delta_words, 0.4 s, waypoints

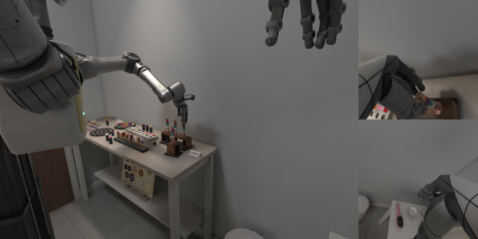R 200 -39 359, 0 100 0, 91 0 42, 104, tips 9 -10 133, 25 112 135, 7 113 135, -11 113 131. L 20 327 1106, 1 100 -1, -17 -1 -98, 20, tips 16 -33 133, 26 -68 135, 7 -69 135, -11 -45 61. Base. Camera 1298, -1 27 96, 100 2 0

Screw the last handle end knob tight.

R right 0 tipaway 0t500500500 L right 2 ccw 48 tipleft 1 close 6t500497501i500502501m500504501r500501511 B500500500
